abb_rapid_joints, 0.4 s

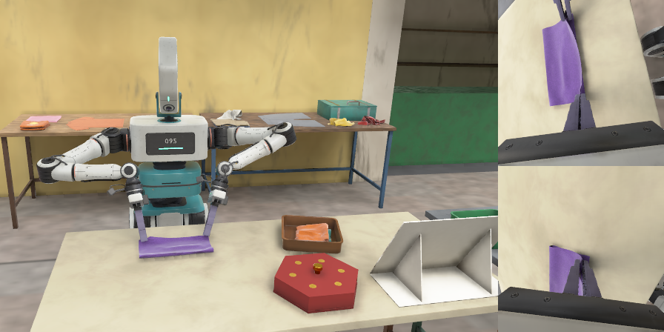R joints 75 48 -85 130 -125 79 172, 435 -124 827, 41 16 -90, -91 1 -41, 8. L joints 109 49 -126 132 58 -46 2, 425 115 827, 40 -32 -86, -91 0 -42, 2. Torso joints 286. Base. Camera 2008 -117 1606, -93 23 -30, 23 97 4
T_ROB_R: MoveAbsJ [74.7,48.0,-84.8,130.1,-124.8,79.2,172.1], vmax, fine, tool0;
T_ROB_R: g_MoveTo 8.4;
T_ROB_L: MoveAbsJ [109.5,49.0,-125.7,132.3,57.6,-45.8,1.9], vmax, fine, tool0;
T_ROB_L: g_MoveTo 1.6;
Set_torso [286.5];
Set_base [0.0,0.0,0.0];

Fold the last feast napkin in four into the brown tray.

T_ROB_R: MoveAbsJ [75.0,47.9,-84.4,129.7,-124.1,79.3,171.6], vmax, fine, tool0;
T_ROB_R: g_MoveTo 20.6;
T_ROB_L: MoveAbsJ [109.9,49.0,-125.5,132.0,58.6,-45.7,1.3], vmax, fine, tool0;
T_ROB_L: g_MoveTo 24.2;
